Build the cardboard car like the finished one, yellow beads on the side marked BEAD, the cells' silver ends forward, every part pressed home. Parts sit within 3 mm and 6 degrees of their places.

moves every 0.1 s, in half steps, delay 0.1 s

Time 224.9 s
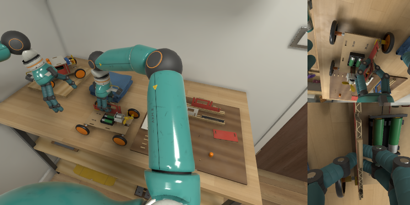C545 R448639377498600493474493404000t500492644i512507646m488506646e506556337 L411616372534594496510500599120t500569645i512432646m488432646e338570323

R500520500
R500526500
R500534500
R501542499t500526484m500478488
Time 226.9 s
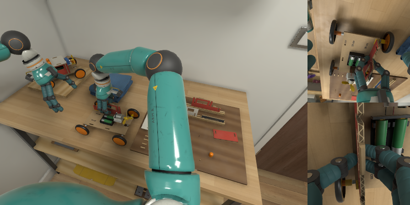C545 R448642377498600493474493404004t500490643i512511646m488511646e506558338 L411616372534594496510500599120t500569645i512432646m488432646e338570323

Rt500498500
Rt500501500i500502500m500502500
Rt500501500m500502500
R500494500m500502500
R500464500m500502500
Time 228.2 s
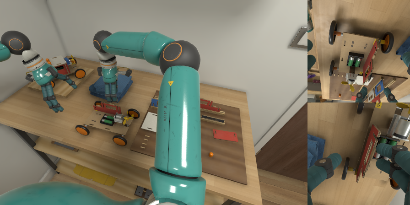C545 R459621381500600499509499400047t500468645i512531646m488532646e514550334 L411616372534594496510500599120t500569645i512432646m488432646e338570323

R563500520508444497500
R563502520508444497500
R563502520510444498500
R564500522510442498500
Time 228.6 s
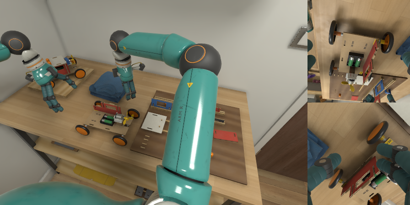C545 R473621386500600506549505413047t500468645i512531646m488532646e526550332 L411616372534594496510500599120t500569645i512432646m488432646e338570323

R564500522508442497500
R563500520508444497500
R563502520510444498500
R563500520510444498500e549510480
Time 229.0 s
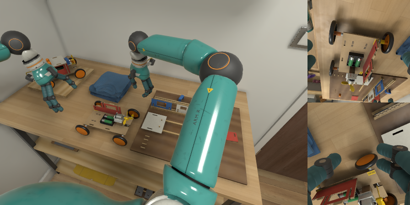C545 R487621390497599512581509442047t500468645i512531646m488532646e538553329 L411616372534594496510500599120t500569645i512432646m488432646e338570323

R564502519510444495500
R563500520511444497500
R563500520510442498500
R564500519508442497500
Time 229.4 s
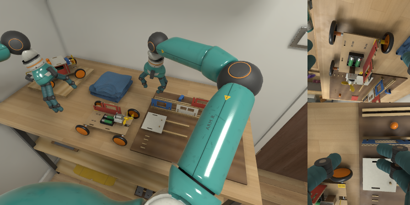C545 R500621395492598518598511481047t500468645i512531646m488532646e549557325 L411616372534594496510500599120t500569645i512432646m488432646e338570323

R563500520508444497500
R563500520510444498500
R564502519510444498500
R564502519510444498500e522518491
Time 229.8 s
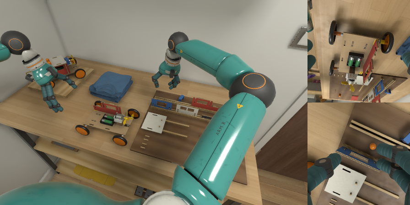C545 R514621399486597520597509524047t500468645i512531646m488532646e557562322 L411616372534594496510500599120t500569645i512432646m488432646e338570323

R563502520508442497500e513514495
R563504520510442495500
R563510520511442497500
R563524523510444498500
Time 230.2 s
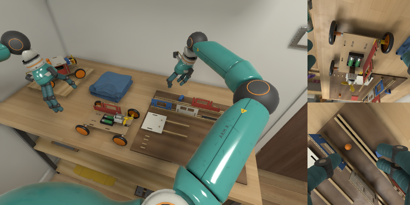C545 R528621404479596519578505562047t500468645i512531646m488532646e560566320 L411616372534594496510500599120t500569645i512432646m488432646e338570323

R560544523508448497500
R540576518507464498500
R520596513504482498500
R507568507
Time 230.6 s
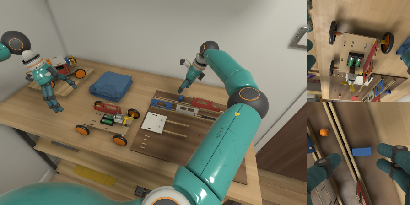C545 R538634408474595517555501584047t500468645i512531646m488532646e560574323 L411616372534594496510500599120t500569645i512432646m488432646e338570323

R500524503
hold
hold
hold
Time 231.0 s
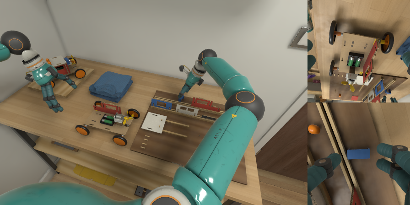C545 R539640409474595517554500584047t500468645i512531646m488532646e561578324 L411616372534594496510500599120t500569645i512432646m488432646e338570323

hold
R499520499t500502500i500499500m500499500
R499540499500498500500t500505500i500496500m500496500
R499540499t500501500i500499500m500498500
R500526500
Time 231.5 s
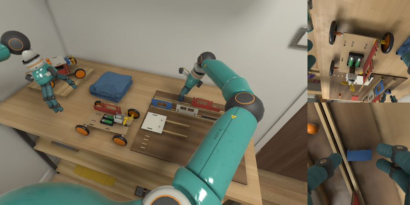C545 R538644408474595517553500585044t500470645i512530646m488531646e561580325 L411616372534594496510500599120t500569645i512432646m488432646e338570323

R500512500m500501500
hold
hold
Rt500503500i500497500m500496500
Rt500504500i500496500
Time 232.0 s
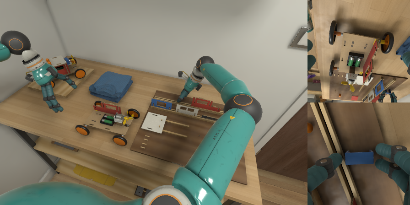C545 R538647408474595516553500585044t500469645i512530646m488530646e561582325 L411616372534594496510500599120t500569645i512432646m488432646e338570323

Ri500496500m500495500
Rt500504500i500496500m500496500
Ri500496500m500496500
Rt500499500i500499500m500501500
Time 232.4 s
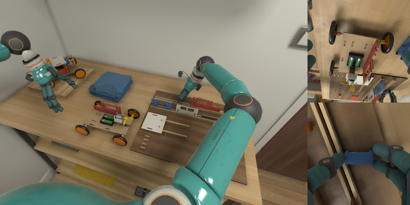C545 R538647408474595517553500585036t500473645i512526646m488526646e561582325 L411616372534594496510500599120t500569645i512432646m488432646e338570323

Rt500503499i500498499m500497499
Rt500508498i500496499m500494499
Rt500511497i500494498m500492498
hold
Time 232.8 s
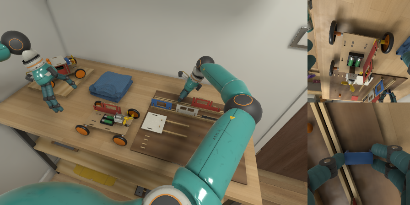C545 R538647408474595517553500585033t500474645i512525646m488525646e561582325 L411616372534594496510500599120t500569645i512432646m488432646e338570323

Ri500492499m500491498
Rt500509498i500493499
hold
R500496500
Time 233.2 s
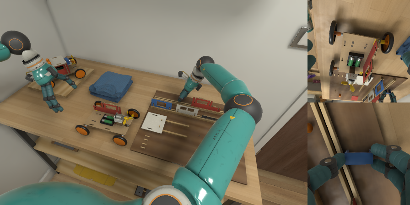C545 R538647408474595517553500585032t500475645i512524646m488524646e561582325 L411616372534594496510500599120t500569645i512432646m488432646e338570323

R499474499
R494446497e497468494
R486416492500498500500
R474398484
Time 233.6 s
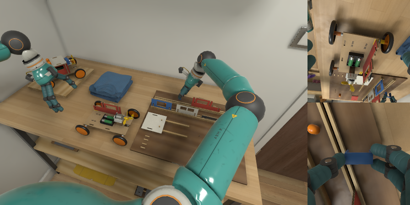C545 R538639408474595517553500585032t500475645i512524646m488524646e561578324 L411616372534594496510500599120t500569645i512432646m488432646e338570323

R461394475499496499500
R446396467500494500500
R423420453499490501500
R407448441499488501500
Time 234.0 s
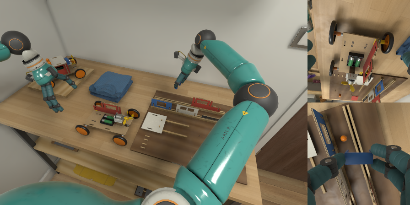C545 R528617402474595516550499587032t500475645i512524646m488524646e561568321 L411616372534594496510500599120t500569645i512432646m488432646e338570323

R397474437500488500500e502470483
R393490436500488500500
R391500432497488500500
R391500432499488501500
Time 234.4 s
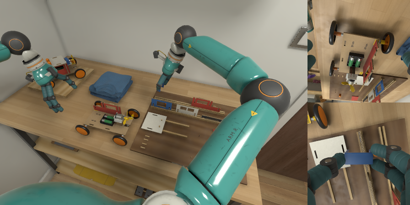C545 R505612388473595514542499591032t500475645i512524646m488524646e562562317 L411616372534594496510500599120t500569645i512432646m488432646e338570323

R391500435499488501500
R391502435500488500500e472480515
R391512435500488500500e465480520
R396524436499488501500e461486524
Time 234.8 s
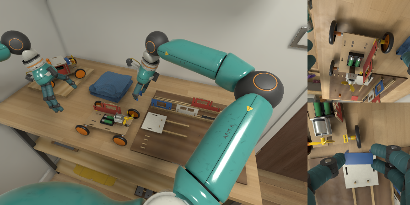C545 R482612373472595511534499594032t500475645i512524646m488524646e558559319 L411616372534594496510500599120t500569645i512432646m488432646e338570323

R410552444499488501500
R428570455499490501500
R458552475
R486518492
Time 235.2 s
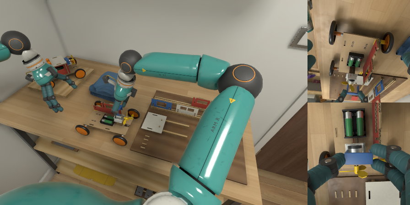C545 R464624361471595508526500597032t500475645i512524646m488524646e550559325 L411616372534594496510500599120t500569645i512432646m488432646e338570323

hold
hold
R500500500
R501502499503500500500
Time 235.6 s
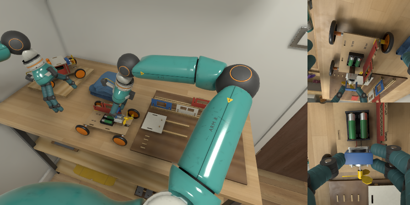C545 R463624361470595508526500596032t500475645i512524646m488524646e549559326 L411616372534594496510500599120t500569645i512432646m488432646e338570323

R503506494513496495500
R502512489520492494500
R501514490515494495500
R500514494508498497500
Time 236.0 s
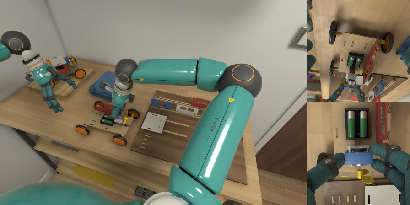C545 R464626359472595516523491597032t500475645i512524646m488524646e549558326 L411616372534594496510500599120t500569645i512432646m488432646e338570323

R500508500
R502504504
R502500504
R502500504
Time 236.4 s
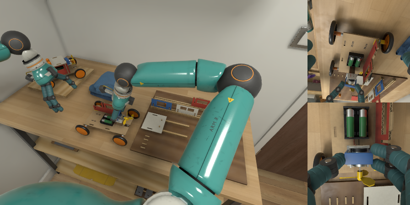C545 R464628360473595518522488597032t500475645i512524646m488524646e549559326 L411616372534594496510500599120t500569645i512432646m488432646e338570323

R502500504493500502500
R502502507485500505500
R502504507482500505500
R502506507485500505500
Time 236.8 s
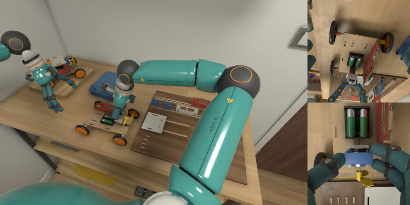C545 R464628361471595511522496597032t500475645i512524646m488524646e550560326 L411616372534594496510500599120t500569645i512432646m488432646e338570323

R500506503490500505500
R500508500496500502500e499500501
hold
hold
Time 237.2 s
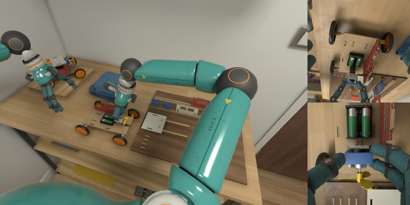C545 R464629361470595505523502597032t500475645i512524646m488524646e549562327 L411616372534594496510500599120t500569645i512432646m488432646e338570323

hold
hold
hold
R504500498501500501500
R506502497
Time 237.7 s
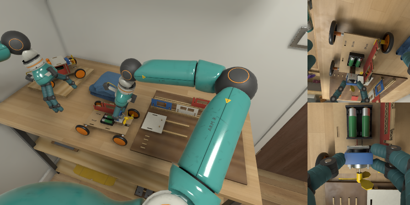C545 R464629361470595505523502597032t500475645i512524646m488524646e549562327 L411616372534594496510500599120t500569645i512432646m488432646e338570323

R504502498501500501500
hold
Rt500508498i500496499m500493498
Rt500507498i500498499m500494498
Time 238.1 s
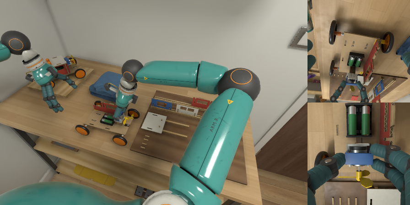C545 R465630361469595506523501597032t500475645i512523646m488524646e551562327 L411616372534594496510500599120t500569645i512432646m488432646e338570323

hold
hold
hold
hold
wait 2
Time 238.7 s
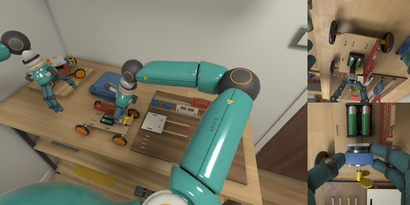C545 R465630361469595506523501597032t500475645i512524646m488525646e551562327 L411616372534594496510500599120t500569645i512432646m488432646e338570323

Rt500504499i500498500m500496499
Rt500501500i500499500m500499500
Rt500499500i500501500m500501500
Rt500498500i500502500m500502500
Rt500497500i500503500m500503500
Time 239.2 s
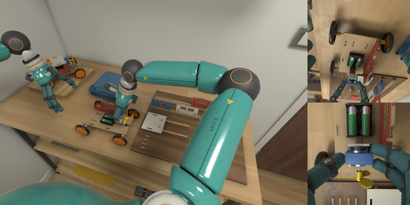C545 R465630361469595506522501597035t500473645i512525646m488526646e551562327 L411616372534594496510500599120t500569645i512432646m488432646e338570323

Rt500498500
Ri500502500
Rt500499500i500502500
R500494500500502500500t500499500
R501482501496504499500
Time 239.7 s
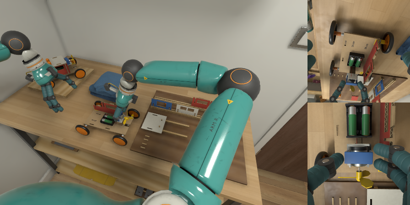C545 R465630361469595506522501597040t500471645i512528646m488528646e551562327 L411616372534594496510500599120t500569645i512432646m488432646e338570323

R503474506491508497500m500501500
R506484511483518492500
R509498517474528487500
R509504519470532486500
